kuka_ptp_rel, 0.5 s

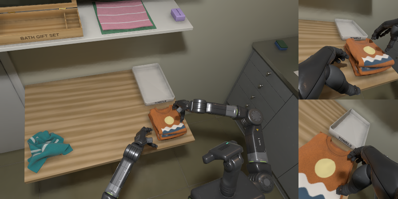R joints 129 23 -88 90 -104 81 -109, 630 -28 103, 0 10 -99, 100 -2 0, 84, tips 15 -3 124, 21 96 126, 4 96 126, -13 97 122, -27 94 107. L joints 94 74 -57 122 93 -48 61, 528 176 96, 0 -74 -68, -100 5 -6, 85, tips 15 3 125, 21 -97 126, 4 -99 125, -12 -99 122, -28 -99 105. Torso joints 86. Base. Camera -48 537 1244, 56 -30 -77, -36 -93 9

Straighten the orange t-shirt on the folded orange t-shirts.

R: PTP_REL {A1 -0.29, A2 0.28, A3 -0.11, A4 0.56, A5 -0.23, A6 -0.37, A7 -0.14}
R: GRIP(83.3)
R: SET_thumb({thumb_x -0.1, thumb_y 1.0, thumb_z 0.0})
L: PTP_REL {A1 10.37, A2 -8.06, A3 -2.84, A4 1.50, A5 -11.29, A6 -13.52, A7 6.23}
L: GRIP(74.1)
L: SET_thumb({thumb_x 0.1, thumb_y -4.1, thumb_z 0.1})
L: SET_index({index_x 0.0, index_y 5.5, index_z 0.6})
L: SET_middle({middle_x 0.1, middle_y 5.8, middle_z -0.1})
L: SET_ring({ring_x 0.1, ring_y 4.7, ring_z 0.0})
L: SET_little({little_x 0.0, little_y 3.9, little_z 1.9})
SET_torso({t1 -1.0})
